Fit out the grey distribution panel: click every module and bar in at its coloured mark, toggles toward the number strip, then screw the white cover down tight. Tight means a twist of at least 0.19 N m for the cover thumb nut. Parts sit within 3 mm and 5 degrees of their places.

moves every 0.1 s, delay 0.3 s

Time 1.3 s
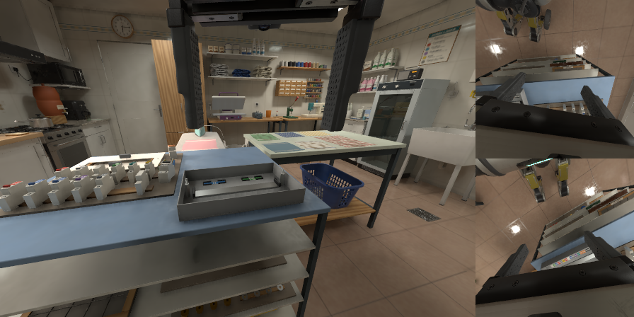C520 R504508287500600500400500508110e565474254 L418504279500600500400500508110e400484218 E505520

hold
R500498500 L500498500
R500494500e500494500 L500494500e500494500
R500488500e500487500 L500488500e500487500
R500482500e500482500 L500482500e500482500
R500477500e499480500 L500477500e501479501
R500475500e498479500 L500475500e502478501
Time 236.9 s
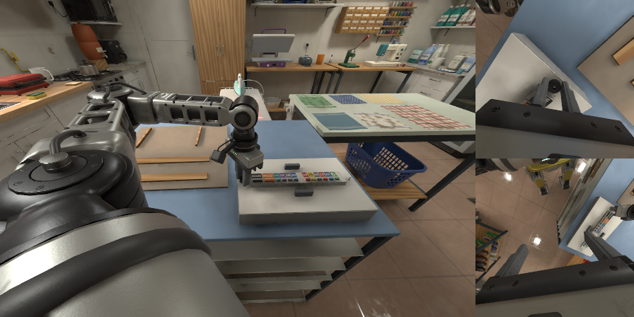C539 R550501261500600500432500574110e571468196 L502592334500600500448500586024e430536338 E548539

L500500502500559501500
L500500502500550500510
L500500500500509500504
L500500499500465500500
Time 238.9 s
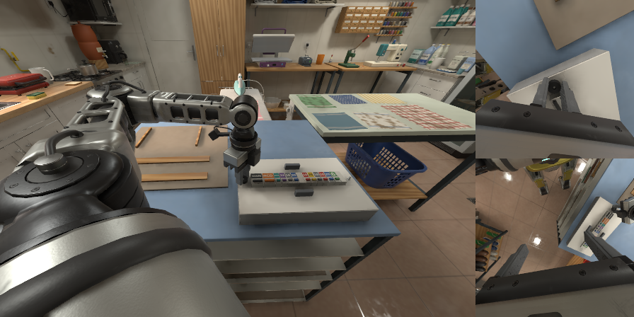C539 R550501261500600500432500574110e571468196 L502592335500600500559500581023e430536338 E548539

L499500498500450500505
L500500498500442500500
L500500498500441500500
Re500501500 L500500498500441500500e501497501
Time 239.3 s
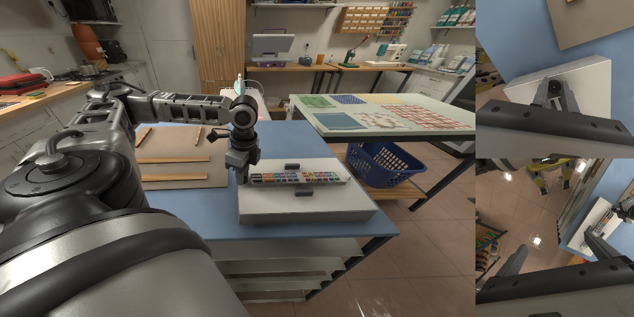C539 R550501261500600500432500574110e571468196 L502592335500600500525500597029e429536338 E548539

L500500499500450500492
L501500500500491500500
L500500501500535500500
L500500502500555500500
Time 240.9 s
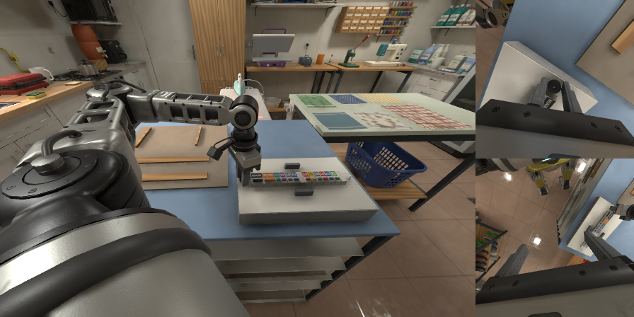C539 R550501261500600500432500574110e571468196 L502592334500600500444500583024e430536338 E548539

L500500502500559500500
L500500502500559500500e500497500
Re497499499 L500500502500550500510
L500500500500509500504
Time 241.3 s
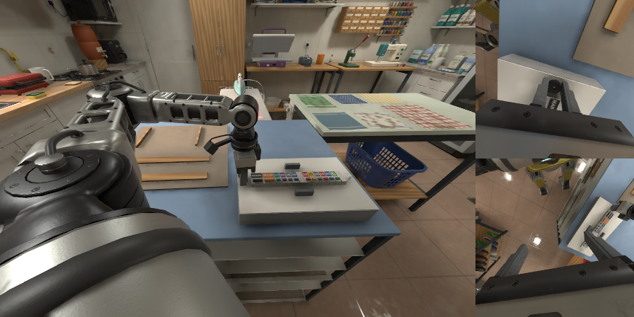C539 R550501261500600500432500574110e571468196 L502592335500600500510500599024e430536338 E548539

L500500499500465500500e500499501
L500500498500445500500
L500500498500441500500
L500500498500441500500
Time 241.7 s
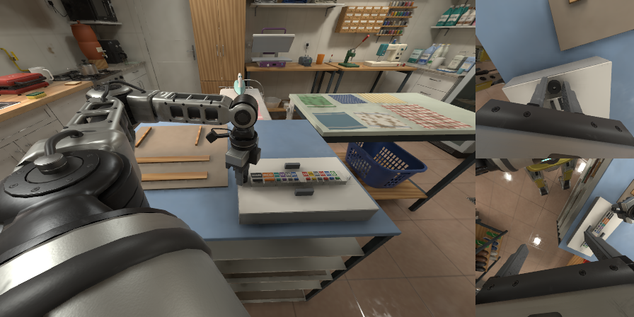C539 R550501261500600500432500574110e571467196 L502592335500600500525500597028e430536338 E548539

L501500498500450500492
L500500500500491500500
L499500501500535500500
L499500502500555500500e499497500
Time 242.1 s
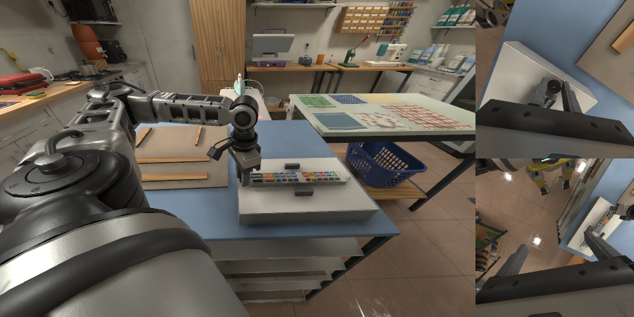C539 R550501261500600500432500574110e571468196 L502592334500600500444500583025e430536338 E548539

L500500502500559500500
L500500502500559500500
L501500502500550500510
L500500500500509500503
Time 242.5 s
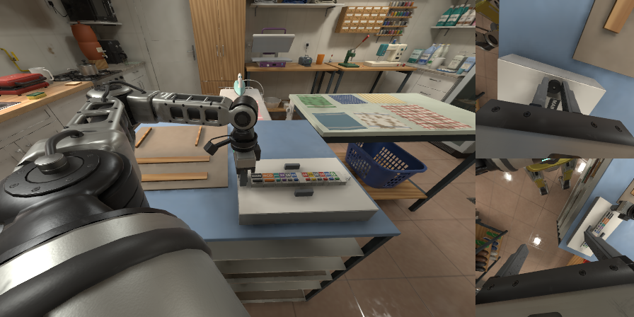C539 R550501261500600500432500574110e571468195 L502593335500600500510500600025e429536338 E548539

L500500499500465500500
L499500498500445500500
L500500498500441500500
Re500501500 L500500498500441500500e501497501
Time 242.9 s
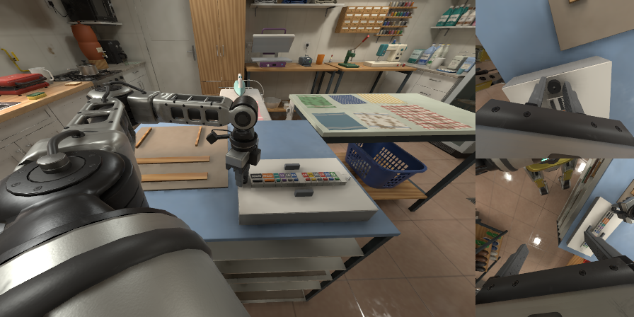C539 R550501261500600500432500574110e571468195 L502593335500600500525500597028e430536338 E548539

L501500498500450500493
L501499500500491500500
L500500501500535500500
L500500502500555500500
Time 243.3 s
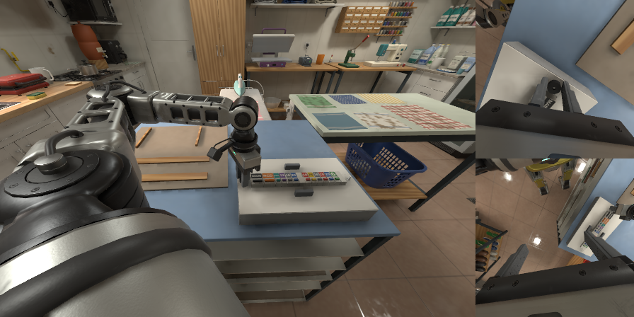C539 R550501261500600500432500574110e571468196 L502593334500600500444500583025e430536338 E548539

L500500502500559500500
L501500502500559500500
L501499502500555500500
L501499501500534500500
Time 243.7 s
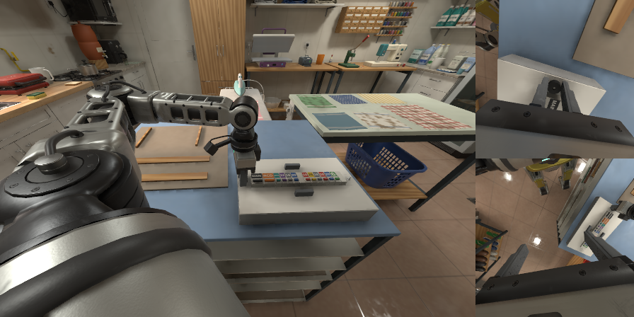C539 R550501261500600500432500574110e571468196 L501593335500600500521500598025e430536338 E548539

hold
L500499500500502500500
hold
hold
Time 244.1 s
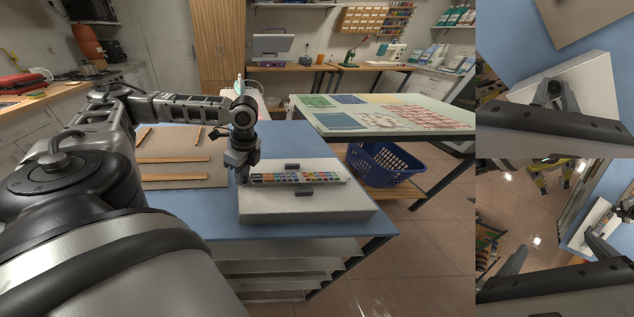C539 R550501261500600500432500574110e571468195 L502593335500600500558500581025e430536338 E548539

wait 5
L500498499500475500510
Re500501500 L500498498500450500503e500497500
L499500497499442500500
L500500498500441500500
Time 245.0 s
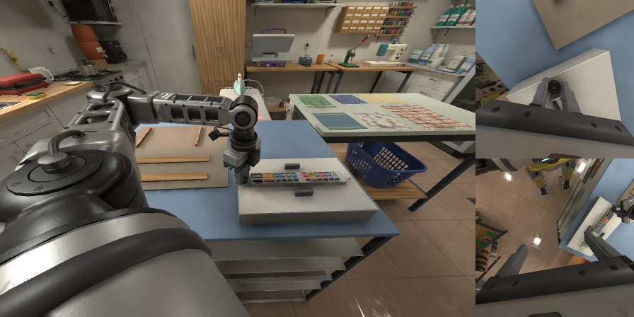C539 R550501261500600500432500574110e571468195 L502592335500600501546499589035e430536338 E548539

L500500498500441500500
L500501498500450500492
L500501500500491500500
L500501501500535500500
